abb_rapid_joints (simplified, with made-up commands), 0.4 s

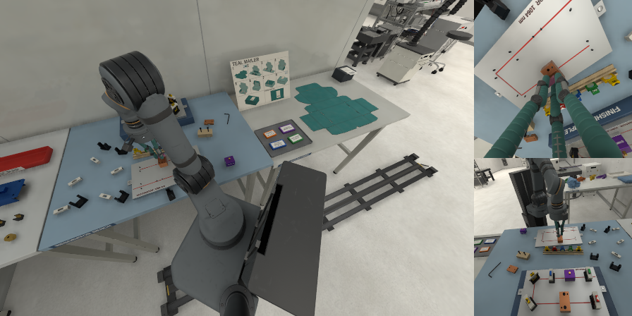R joints 32 -16 11 119 -16 58 8, 471 -167 74, 0 -1 -100, 65 76 -1, 15. Torso joints 700. Base. Camera -32 103 664, 22 -54 -81, -92 -38 0
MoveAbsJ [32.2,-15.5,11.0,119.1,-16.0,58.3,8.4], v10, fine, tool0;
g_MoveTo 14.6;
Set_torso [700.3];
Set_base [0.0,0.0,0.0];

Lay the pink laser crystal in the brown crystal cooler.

MoveAbsJ [32.8,-17.7,12.4,119.2,-14.9,56.0,14.4], v30, fine, tool0;
g_MoveTo 8.2;
Set_base [-0.1,0.0,0.0];
